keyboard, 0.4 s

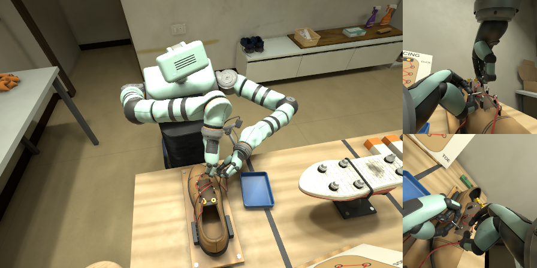R -3 569 366, -15 99 4, -11 2 -99, 6, tips 14 26 90, 15 53 91, 5 36 62. L 17 595 356, -81 38 -44, -19 54 82, 0, tips 14 -32 90, 16 -44 91, 6 -36 56. Base. Camera 705, -4 74 67, 100 6 0

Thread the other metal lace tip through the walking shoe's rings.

R> a13 f8 s7 k12 q8 l19 L> f13 s7 i1 q5 l4
